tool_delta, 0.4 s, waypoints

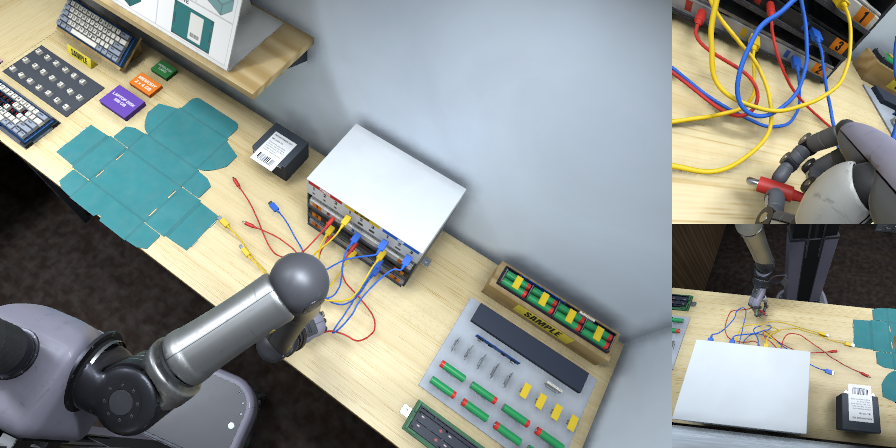R -9 1102 288, -10 97 24, 92 0 38, 1, tips 14 28 91, 17 46 93, 6 38 53, -9 36 47. Base. Camera 1130, 5 89 45, 100 -5 0

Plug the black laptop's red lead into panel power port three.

R537471506495507517499t501508497i500492496m500500500r500500500 B500500500
